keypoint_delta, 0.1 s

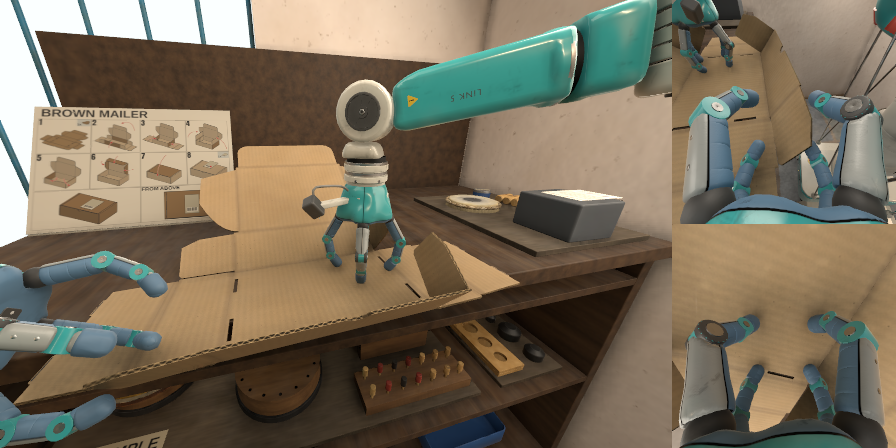R 42 189 337, 0 100 1, 15 -1 99, 66, tips 0 -40 123, 39 0 123, 0 40 123, -40 0 123. L -163 149 141, 95 30 11, 29 -68 -67, 66, tips 0 40 123, 40 0 124, 0 -39 123, -40 0 123. Base. Head -5 21. Camera 204, 0 35 94, 100 0 0

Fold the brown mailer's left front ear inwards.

R501515500499499494501500503t500499500i503500501m500500500r502500501 L501487535499505503501498497t500500499i500500500m500500500r501500501 B500500500
